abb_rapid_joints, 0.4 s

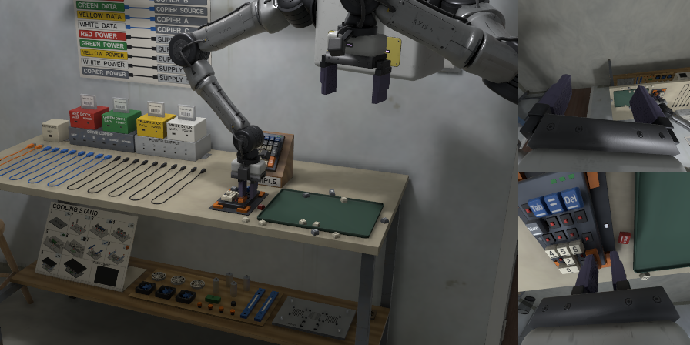R joints 38 66 -123 117 9 -47 -100, 113 -352 56, 0 -1 -100, -29 96 -1, 23. L joints 77 41 -58 102 85 -115 57, 523 226 537, 0 0 -100, 0 -100 0, 94. Torso joints 587. Base. Camera 1516 783 800, -74 -58 -35, -62 79 1
T_ROB_R: MoveAbsJ [37.7,66.0,-123.4,117.3,9.0,-46.9,-100.3], vmax, fine, tool0;
T_ROB_R: g_MoveTo 22.5;
T_ROB_L: MoveAbsJ [77.3,40.6,-57.8,101.9,84.8,-115.1,57.4], vmax, fine, tool0;
T_ROB_L: g_MoveTo 94.0;
Set_torso [587.0];
Set_base [0.0,0.0,0.0];

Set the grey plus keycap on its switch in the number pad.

T_ROB_R: MoveAbsJ [26.1,66.7,-115.7,121.8,3.1,-52.4,-73.3], vmax, fine, tool0;
T_ROB_R: g_MoveTo 27.4;
